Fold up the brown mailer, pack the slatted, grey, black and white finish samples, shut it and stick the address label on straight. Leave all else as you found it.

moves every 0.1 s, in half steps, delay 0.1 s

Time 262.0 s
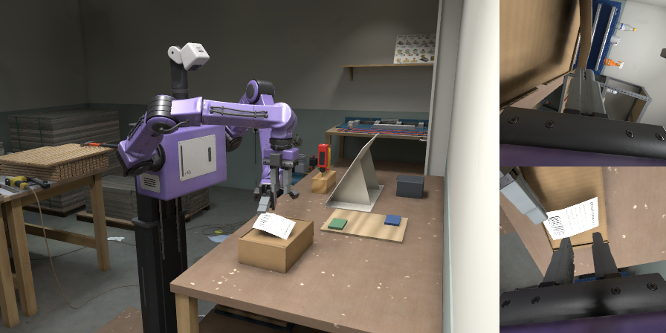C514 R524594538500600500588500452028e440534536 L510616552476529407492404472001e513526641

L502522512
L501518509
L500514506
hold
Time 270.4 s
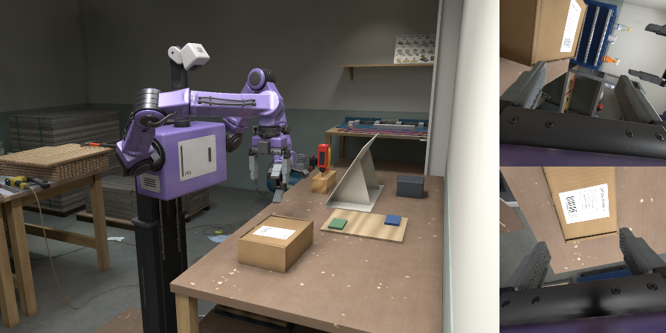C514 R516585542500600500588500452094e432529535 L523606584476529407492404472094e514514665

done
